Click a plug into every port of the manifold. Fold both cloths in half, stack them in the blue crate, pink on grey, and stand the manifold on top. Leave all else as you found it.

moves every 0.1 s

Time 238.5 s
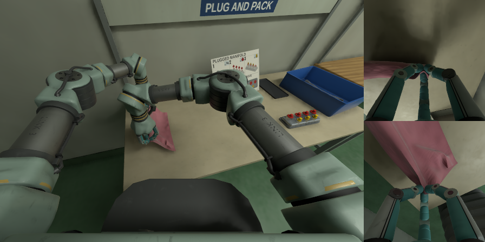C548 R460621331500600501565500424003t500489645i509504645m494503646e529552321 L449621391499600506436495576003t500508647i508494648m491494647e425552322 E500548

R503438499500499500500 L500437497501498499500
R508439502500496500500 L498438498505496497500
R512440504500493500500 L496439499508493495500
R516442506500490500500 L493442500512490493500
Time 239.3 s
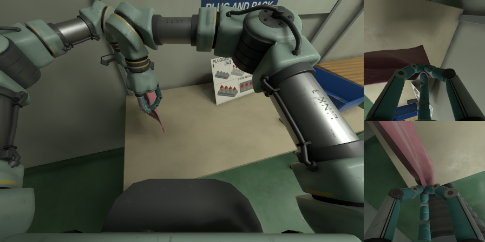C548 R470577336500600500580501441003t500489645i509504645m494503646e538521318 L445577393511594532419489558003t500508647i508494648m491494647e406530313 E500548

R518448509500489500500 L494448498514489491500
R516456508500490500500 L495456498512491493500
R512465506500492500500 L496465498509493494500
R507480503 L498480498505496497500
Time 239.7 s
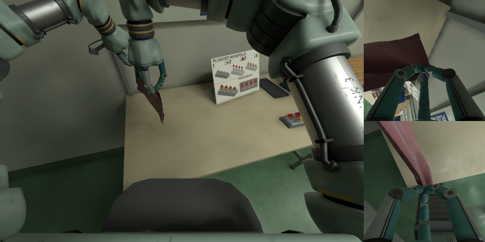C548 R475561340499600500587501451003t500489645i509504645m494503646e540510314 L443561393515587547412489547002t500508647i508494648m491494647e398524307 E500548

R504492500500498499500
hold
hold
hold
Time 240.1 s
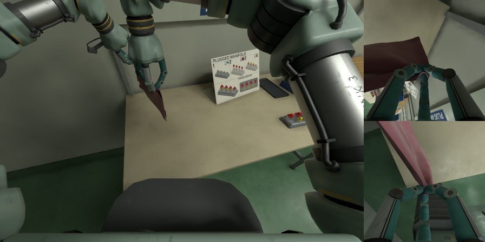C548 R475560340500600500587500452003t500489645i509504645m494503646e540509312 L443560393515587548412489546002t500508647i508494648m491494647e398524306 E500548

R501499498
hold
hold
hold
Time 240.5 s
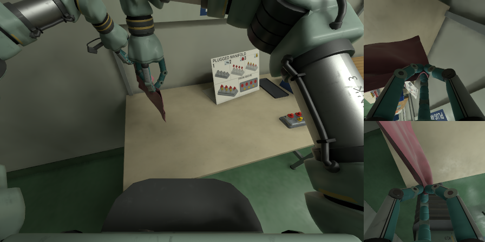C548 R475560340500600500587500451003t500489645i509504645m494503646e540509313 L443560393515587548412489546002t500508647i508494648m491494647e398524306 E500548

hold
hold
hold
hold
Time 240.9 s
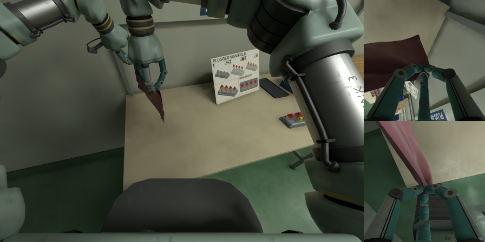C548 R475560340500600500587500451003t500489645i509504645m494503646e540509313 L443560393515587548412489546002t500508647i508494648m491494647e398524306 E500548

B501498500
B502493500
B504486499
B507479498
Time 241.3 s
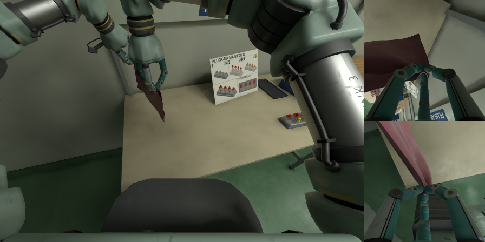C548 R476560340501600500587499451003t500489645i509504645m494503646e541509313 L444560393515587548412490546002t500508647i508494648m491494647e398524306 E500548

B509473498
B511467497
B513462497
B514457497
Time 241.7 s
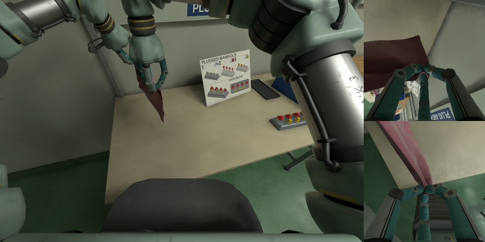C548 R476560340500600500587500451003t500489645i509504645m494503646e539509312 L443560393515587548412489546002t500508647i508494648m491494647e396524306 E500548

B515452496
B517447495
B519443495
R504499499500500501500 B520439495
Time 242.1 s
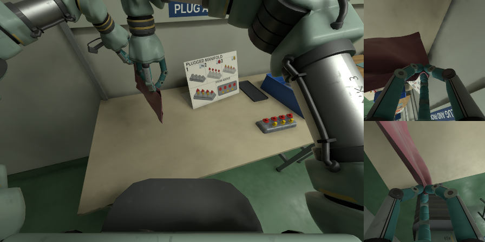C548 R476560340500600500587500451003t500489645i509504645m494503646e538509312 L443560393515587548412489546002t500508647i508494648m491494647e395524305 E500548

B520436495
B521434495
L501498498 B522432495
B523431494
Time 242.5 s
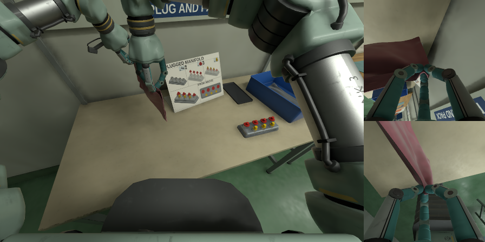C548 R475560340500600500587500451003t500489645i509504645m494503646e541509313 L443560393515587548412489546002t500508647i508494648m491494647e398524306 E500548

B522430494
B522430494
B523430495
B523431495
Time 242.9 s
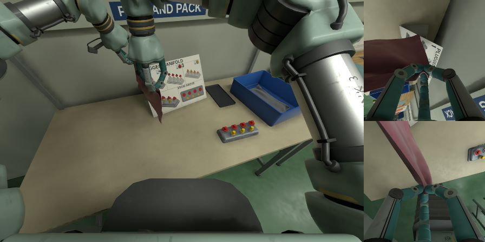C548 R475560340500600500587500451003t500489645i509504645m494503646e536509312 L443560393515587548412489546002t500508647i508494648m491494647e394524305 E500548

B522432494
B521435494
B520438495
B519441496
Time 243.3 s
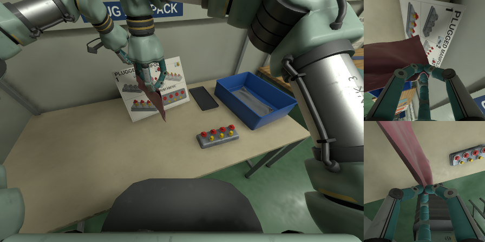C548 R475560339500600500587500451003t500489645i509504645m494503646e540509312 L443560393515587548412489546002t500508647i508494648m491494647e397524306 E500548

B518444496
B516449496
B515454496
B514459496
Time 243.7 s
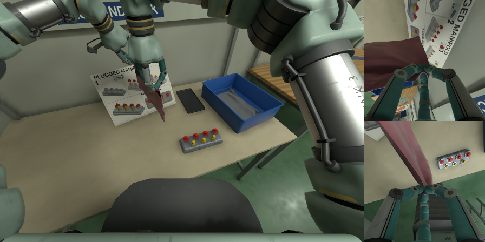C548 R475560339500600500587500452003t500489645i509504645m494503646e537509312 L443560393514587548412489546002t500508647i508494648m491494647e394524305 E500548

B512464497
B509469498
B508475498
B506482498
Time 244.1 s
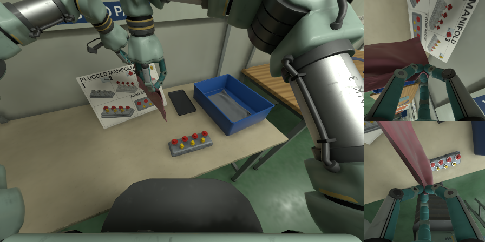C548 R475560339499600500587500452003t500489645i509504645m494503646e538509312 L443560393514587548412489546002t500508647i508494648m491494647e395524305 E500548

B504489499
B502495500
B502496500
B504490499
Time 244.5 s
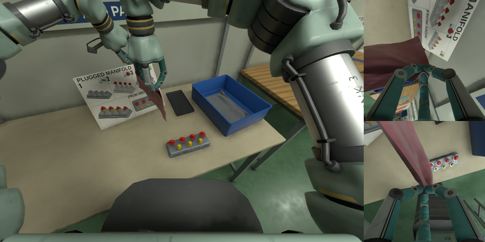C548 R475560339500600500587500452003t500489645i509504645m494503646e540509313 L443560393515587548412490546002t500508647i508494648m491494647e398524306 E500548

R501499499 B507482498
B511473498
B515465497
B518457496
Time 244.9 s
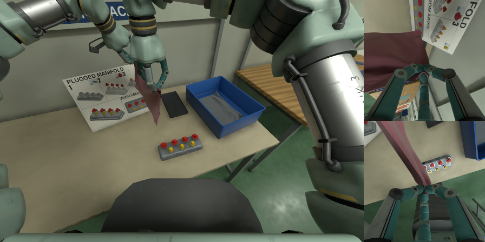C548 R476560340500600500587500452003t500489645i509504645m494503646e540509313 L444560393515587548412489547002t500508647i508494648m491494647e397524306 E500548

B520451495
B522446495
B524442494
B525439494
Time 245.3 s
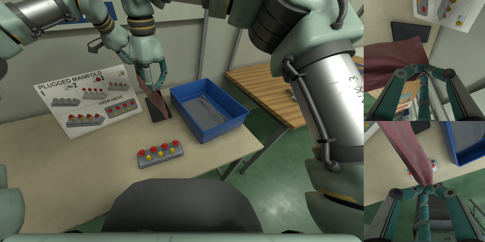C548 R475560340500600500587500451003t500489645i509504645m494503646e538509312 L443560393515587548412490546002t500508647i508494648m491494647e395524305 E500548

B526437494
B527435494
B527435493
B527436493
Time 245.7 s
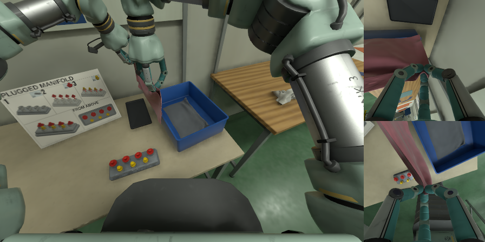C548 R475560340500600500587500451003t500489645i509504645m494503646e536509311 L443560393515587548412489546002t500508647i508494648m491494647e394524304 E500548

B526438494
B524441495
B522446495
B520452495
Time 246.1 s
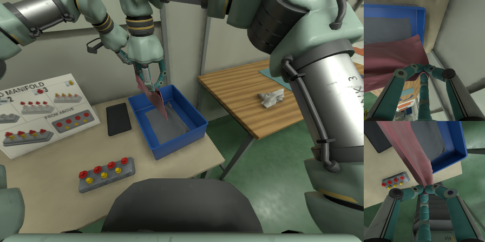C548 R475560339500600500587500451003t500489645i509504645m494503646e536509311 L443560393514587548412489546002t500508647i508494648m491494647e394524304 E500548

B517458496
B514465497
B512473497
B508481498
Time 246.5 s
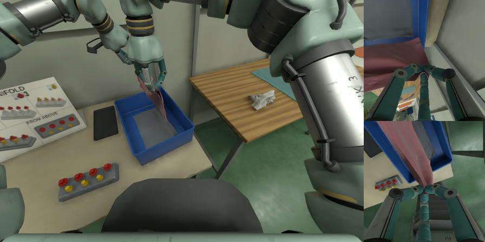C548 R475560339499600500587501452003t500489645i509504645m494503646e538509312 L442560393514587548412489546002t500508647i508494648m491494647e395524305 E500548

B504490499
hold
hold
hold
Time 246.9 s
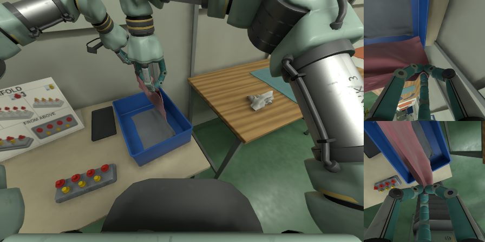C548 R475560339500600500587500452003t500489645i509504645m494503646e540509313 L443560393515587548412489546002t500508647i508494648m491494647e397524306 E500548

hold
hold
hold
hold
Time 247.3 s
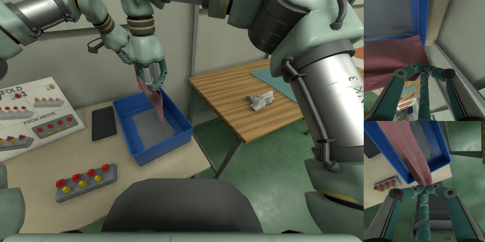C548 R475560340500600500587500451003t500489645i509504645m494503646e540509313 L443560393515587548412489546002t500508647i508494648m491494647e398524306 E500548

hold
hold
hold
hold
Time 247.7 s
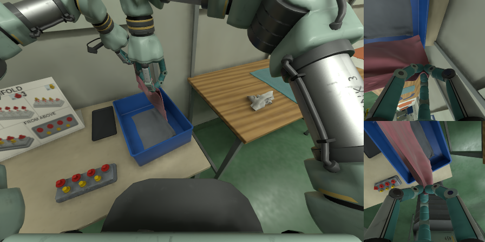C548 R475560340500600500587500452003t500489645i509504645m494503646e540509313 L443560393515587548412489546002t500508647i508494648m491494647e398524306 E500548

hold
hold
hold
hold
